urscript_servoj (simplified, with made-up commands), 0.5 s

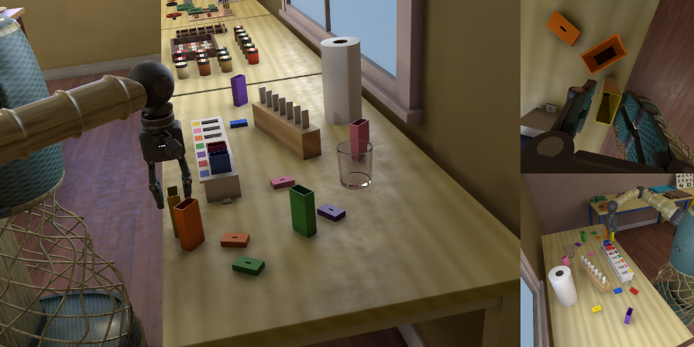R joints 120 77 66 122 98 91 -56, 583 -416 93, 0 0 -100, -98 -17 0, 43. Torso joints 553. Camera 802 -1383 604, -3 89 -45, 99 -2 -11
servoj([2.0878, 1.3353, 1.1522, 2.1223, 1.7115, 1.5866, -0.9824])
rq_move(156)
set_torso([0.553])

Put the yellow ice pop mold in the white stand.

servoj([2.0878, 1.3361, 1.1516, 2.1218, 1.7113, 1.5857, -0.9909])
rq_move(206)
